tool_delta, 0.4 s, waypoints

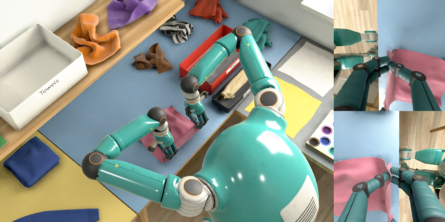R 73 1537 1001, 15 98 -13, 74 -20 -64, 0, tips 0 -8 144, 12 9 146, -12 8 146. L -54 1538 859, 14 98 -11, -75 18 64, 0, tips 0 6 143, 12 -8 145, -12 -7 145. Base. Camera 1614, -3 82 57, 100 4 0

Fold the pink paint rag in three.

R500512535488500500500t500507497i500493497m500493497 L501488534512500500501t500494497i500505498m500504499 B500500500
